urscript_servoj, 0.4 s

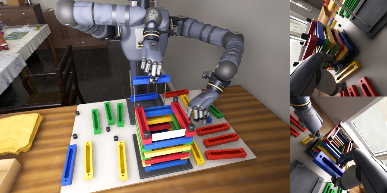R joints 117 24 -99 107 77 -90 78, 519 -63 234, 0 -21 -98, 100 0 0, 22, tips 15 28 125, 24 65 126, 6 65 126, -10 42 56, -22 41 51. L joints 87 34 -90 76 105 -48 -59, 665 96 95, 38 2 -92, -5 100 0, 35, tips 15 -22 124, 24 -72 126, 6 -72 125, -10 -41 66, -22 -39 59. Torso joints 645. Base. Camera 1057 -193 564, -78 15 -61, 20 98 0
servoj([2.0507, 0.4105, -1.7268, 1.8721, 1.3357, -1.5749, 1.3637]) # right
rq_move(196) # right
set_thumb([0.015, 0.028, 0.125]) # right
set_index([0.024, 0.065, 0.126]) # right
set_middle([0.006, 0.065, 0.126]) # right
set_ring([-0.010, 0.042, 0.056]) # right
set_little([-0.022, 0.041, 0.051]) # right
servoj([1.5231, 0.5870, -1.5707, 1.3219, 1.8252, -0.8354, -1.0306]) # left
rq_move(161) # left
set_thumb([0.015, -0.022, 0.124]) # left
set_index([0.024, -0.072, 0.126]) # left
set_middle([0.006, -0.072, 0.125]) # left
set_ring([-0.010, -0.041, 0.066]) # left
set_little([-0.022, -0.039, 0.059]) # left
set_torso([0.645])
set_base([0.000, 0.000, 0.0000])

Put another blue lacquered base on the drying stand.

servoj([2.0500, 0.4125, -1.7269, 1.8730, 1.3351, -1.5732, 1.3617]) # right
rq_move(234) # right
set_thumb([0.018, 0.054, 0.115]) # right
set_index([0.022, 0.052, 0.122]) # right
set_middle([0.005, 0.051, 0.120]) # right
set_ring([-0.011, 0.042, 0.056]) # right
set_little([-0.021, 0.041, 0.051]) # right
servoj([1.4550, 0.5514, -1.5378, 1.2372, 1.8502, -0.8286, -1.1771]) # left
set_index([0.024, -0.071, 0.125]) # left
set_ring([-0.010, -0.041, 0.067]) # left
set_little([-0.021, -0.039, 0.059]) # left
set_base([0.000, 0.000, 0.0007])
